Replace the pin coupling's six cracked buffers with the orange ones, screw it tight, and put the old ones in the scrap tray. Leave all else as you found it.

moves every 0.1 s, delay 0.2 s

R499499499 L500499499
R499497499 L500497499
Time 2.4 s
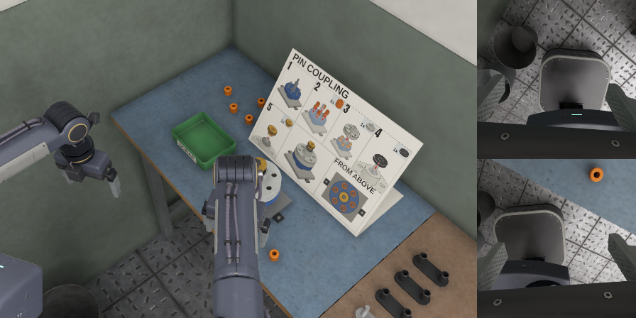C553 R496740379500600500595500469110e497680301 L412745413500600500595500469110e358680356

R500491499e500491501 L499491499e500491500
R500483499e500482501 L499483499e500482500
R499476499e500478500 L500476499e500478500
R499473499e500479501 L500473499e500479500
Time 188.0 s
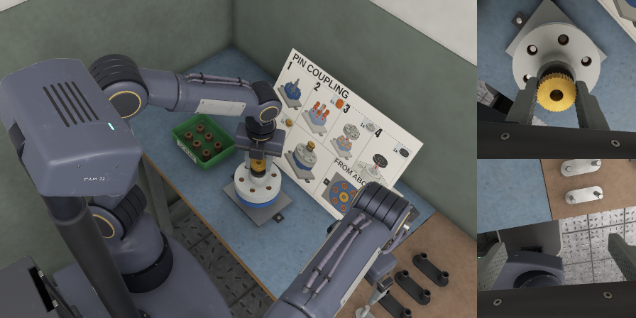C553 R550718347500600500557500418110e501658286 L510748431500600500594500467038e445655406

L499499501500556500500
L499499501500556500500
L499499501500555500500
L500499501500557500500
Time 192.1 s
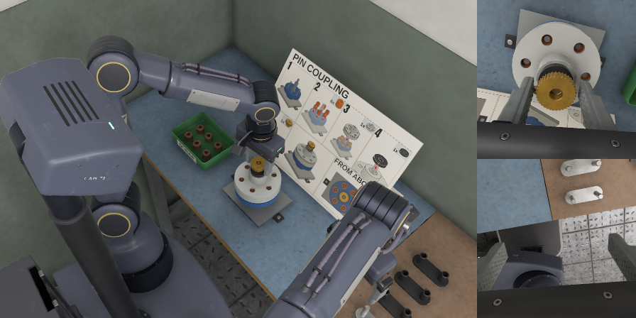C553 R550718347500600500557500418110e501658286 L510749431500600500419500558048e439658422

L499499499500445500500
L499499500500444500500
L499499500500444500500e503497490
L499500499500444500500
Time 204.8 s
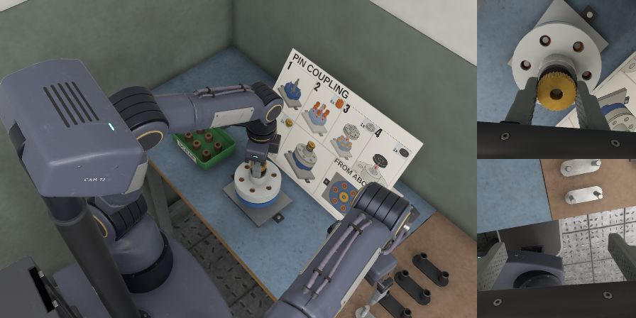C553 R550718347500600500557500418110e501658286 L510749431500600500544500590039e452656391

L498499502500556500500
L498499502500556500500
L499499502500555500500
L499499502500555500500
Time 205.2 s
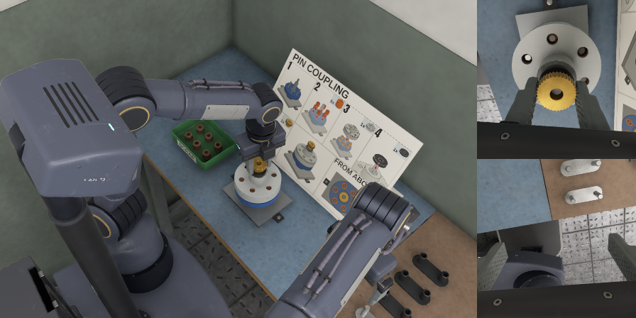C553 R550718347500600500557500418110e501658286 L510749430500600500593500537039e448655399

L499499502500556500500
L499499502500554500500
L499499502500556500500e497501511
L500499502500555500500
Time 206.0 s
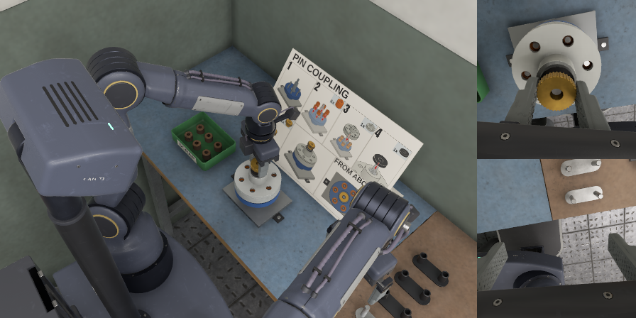C553 R550718347500600500557500418110e501657286 L510749431499600500532500405039e443655411

L500499501500556499500
L500499501500556500500
L500499501500556500500
L500499500500555500500
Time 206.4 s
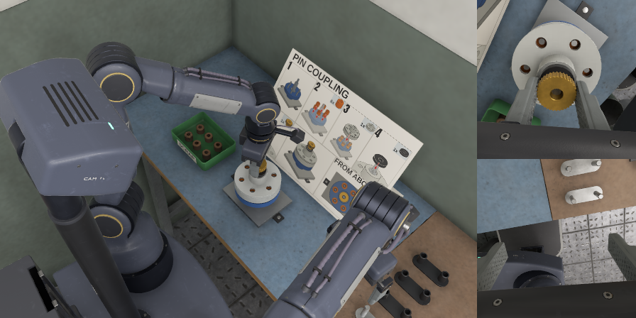C553 R550718347500600500557500418110e501657286 L510749431500600500444500417039e441656417

L500499500499555500500e499501505
L500499500499557500500
L500499500500556500500
L499499500500555500500
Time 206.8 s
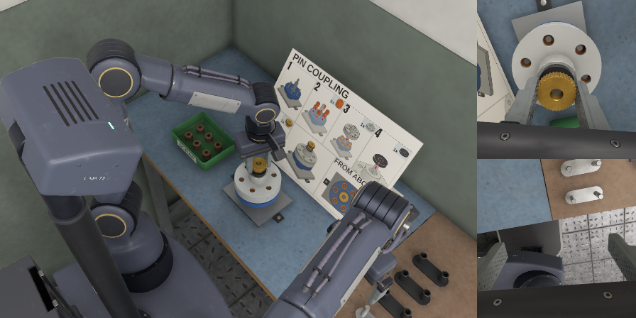C553 R550718347500600500557500418110e501657286 L510749431500600500403500475039e440657419

L499499500500554500500
L499499500500556500500
L499499500500552500500
L499499500500543500500
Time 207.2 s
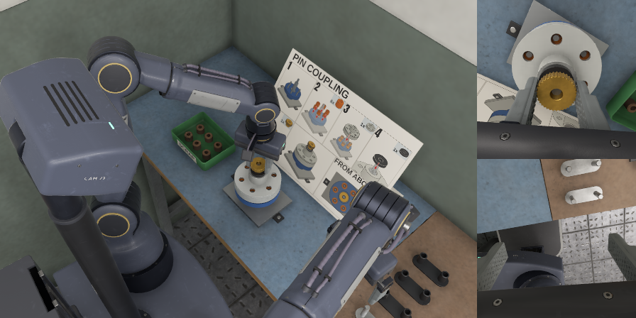C553 R550718347500600500557500418110e501657286 L510749431500600500415500553039e440657422

L498499500500533500500
L498499500500524500500
L498499500500516500500
L498499501500509500500
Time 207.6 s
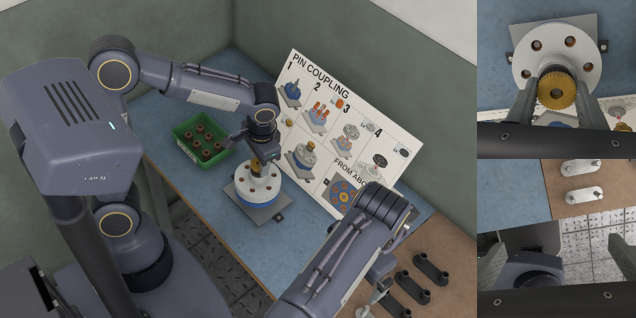C553 R550718347500600500557500418110e501657286 L510749431500600500460500592039e439658424

hold
hold
L499499500500500500500
hold
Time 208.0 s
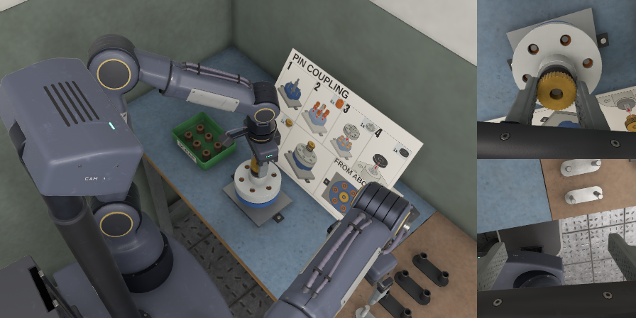C553 R550718347500600500557500418110e501657286 L510749431500600500467500594038e439658425

hold
hold
L499499500500500500522
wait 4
L498492500
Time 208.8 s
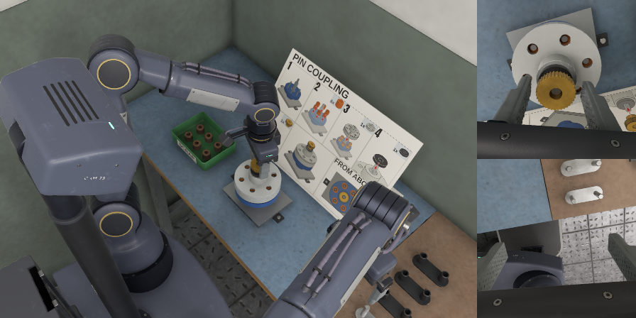C553 R550718347500600500557500418110e501657286 L510749431500600500467500594060e439658425

L498482500
L496469501501498500500
L492461503501493500500
L484461508500488500500
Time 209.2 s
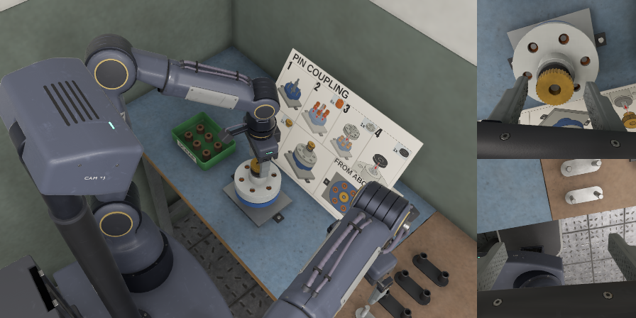C553 R550718347500600500557500418110e501657286 L510746431500600500467500594060e437658424

L476466514500485500500
L470474518500483500500
L466479520500483500500
L465484521500483501500
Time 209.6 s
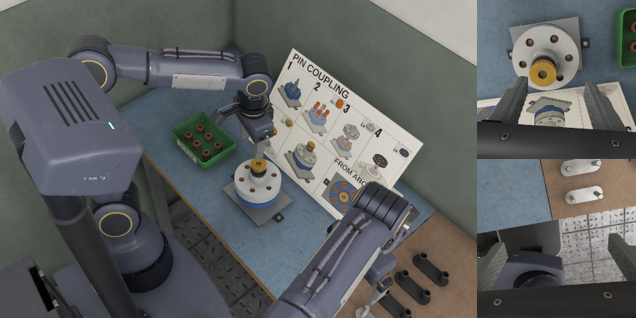C553 R550718347500600500557500418110e501657286 L504730435500600500453500588060e428657422

L465487522500483501500
L469491518500487500500
L476494513500493500500
L485496508
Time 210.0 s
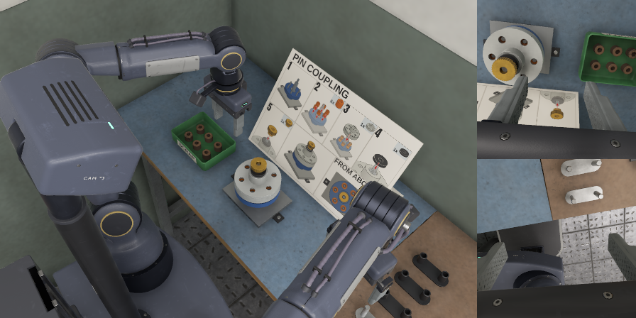C553 R550718347500600500557500418110e501657286 L490723444500600500431500573060e416657419

L495498503500499500500
hold
hold
hold
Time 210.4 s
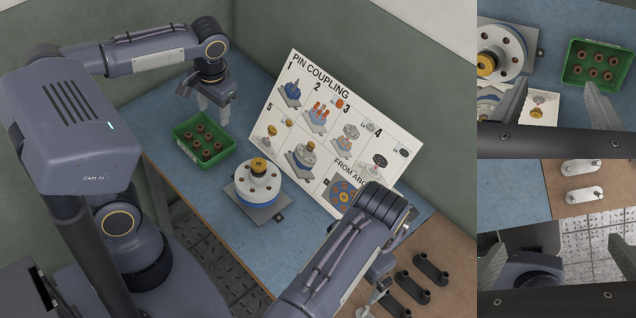C553 R550718347500600500557500418110e501657286 L483721448500600500427500568060e411657418

L499499499
hold
L499499498
hold
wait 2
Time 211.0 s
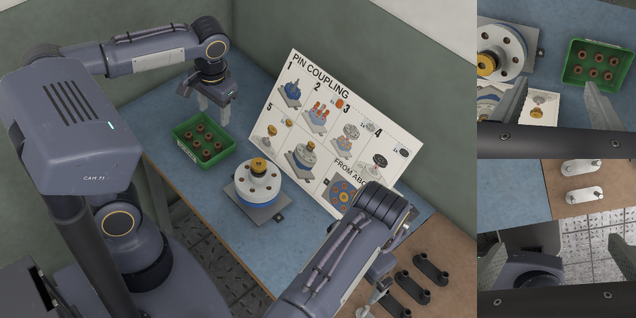C553 R550718347500600500557500418110e501657286 L483721448500600500427500568060e411657418

hold
hold
hold
hold
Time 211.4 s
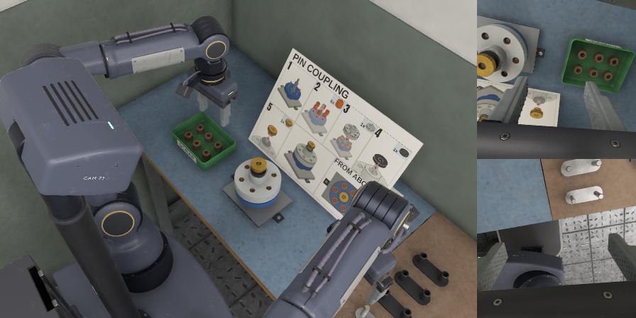C553 R550718347500600500557500418110e501657286 L483721448500600500427500568060e411657418

hold
hold
hold
hold
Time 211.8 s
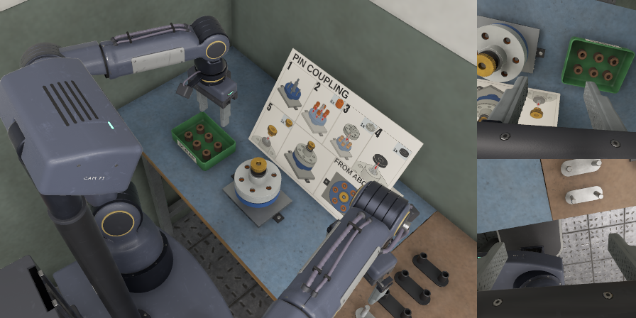C553 R550718347500600500557500418110e501657286 L483721448500600500427500568060e411657418

done
